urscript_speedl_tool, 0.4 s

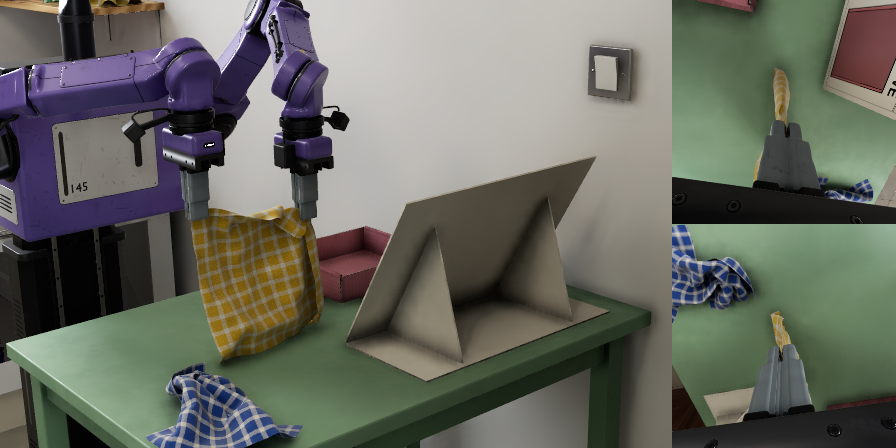R -219 439 1567, 0 100 0, -60 0 80, 2. L -62 476 1684, 0 100 0, 61 0 -80, 3. Base. Camera 685, -1 28 96, 100 3 0

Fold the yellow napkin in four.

speedl(in_tool([-0.002, 0.097, 0.093, 0.00, 0.00, 0.00]), a=5) # right
rq_move(255) # right
speedl(in_tool([0.002, -0.093, 0.084, 0.00, 0.00, 0.00]), a=5) # left
rq_move(255) # left
set_base([0.000, 0.000, 0.000])
